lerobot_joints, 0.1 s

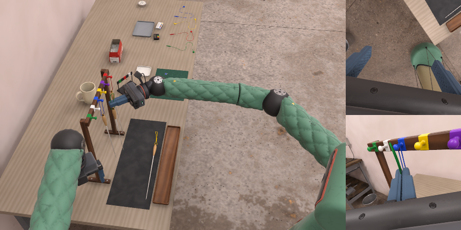R joints 81 12 -79 71 -21 33 -80, 910 296 368, 0 100 0, 100 0 0, 0. L joints 2 110 13 117 115 -93 30, 558 532 440, 0 0 -100, 0 -100 0, 110. Torso joints 714. Camera -73 574 1398, 58 -33 -74, -50 -87 0
{"right_j1.pos": 80.7, "right_j2.pos": 11.7, "right_j3.pos": -78.5, "right_j4.pos": 70.6, "right_j5.pos": -20.7, "right_j6.pos": 33.3, "right_j7.pos": -79.7, "right_grip.pos": 0, "left_j1.pos": 2.5, "left_j2.pos": 110.4, "left_j3.pos": 12.6, "left_j4.pos": 117.5, "left_j5.pos": 114.7, "left_j6.pos": -93.0, "left_j7.pos": 30.0, "left_grip.pos": 100, "t1.pos": 714.0}

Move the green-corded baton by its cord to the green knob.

{"right_j1.pos": 81.3, "right_j2.pos": 11.4, "right_j3.pos": -80.3, "right_j4.pos": 75.5, "right_j5.pos": -20.5, "right_j6.pos": 28.0, "right_j7.pos": -78.7, "right_grip.pos": 0, "left_j1.pos": 2.4, "left_j2.pos": 110.4, "left_j3.pos": 12.6, "left_j4.pos": 117.5, "left_j5.pos": 114.7, "left_j6.pos": -92.9, "left_j7.pos": 30.0, "left_grip.pos": 100, "t1.pos": 714.1}
